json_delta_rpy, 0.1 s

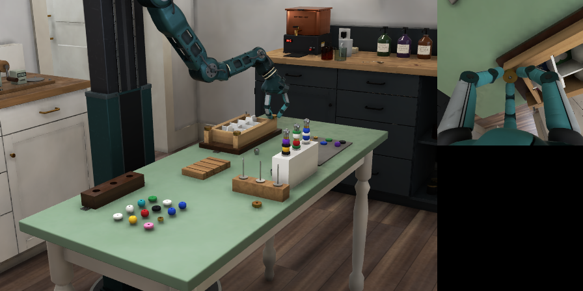R 252 480 82, 0 -1 -100, -86 -52 1, 26, tips 0 -22 152, 19 11 152, -18 10 151. Base. Camera 1353 -1413 644, -56 77 -30, 81 58 -2

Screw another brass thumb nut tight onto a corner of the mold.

{"arm": {"rotation": {"roll": 0.4, "pitch": 0.0, "yaw": 10.0}, "index": {"index_x": -1.0, "index_y": 0.0, "index_z": 0.0}, "middle": {"middle_x": -2.3, "middle_y": 1.2, "middle_z": -0.6}}}
